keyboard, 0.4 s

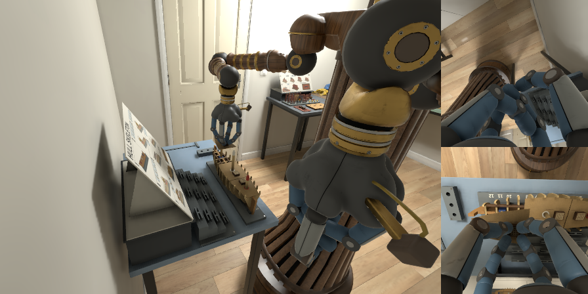R 40 443 860, 0 100 0, -35 0 -94, 17, tips 0 -18 178, 19 0 177, 1 19 178, -21 -1 178. L 161 288 213, 1 100 0, -73 1 -68, 4, tips 0 16 165, -25 0 113, -1 -7 177, 15 0 151. Base. Camera 645, 2 49 87, 100 -4 0

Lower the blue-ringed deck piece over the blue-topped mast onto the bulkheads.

R> f5 x15 L> thumb 0 0 1
